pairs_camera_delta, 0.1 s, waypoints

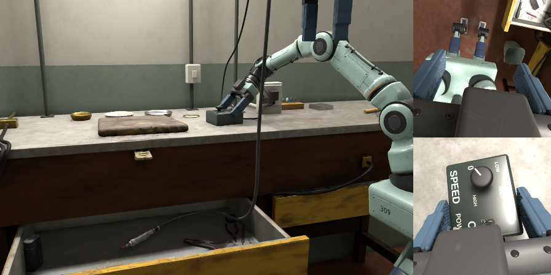R 78 -98 1398, -64 75 -16, -45 -20 87, 90. L 231 -203 755, 0 97 23, -30 -22 93, 94. Camera 599, 0 -97 -23

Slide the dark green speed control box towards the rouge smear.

R: position x=+17 y=+5 z=-9 rotation rx=+0.4 ry=+0.4 rz=+0.1 grip=-9 | L: position x=+0 y=+0 z=+0
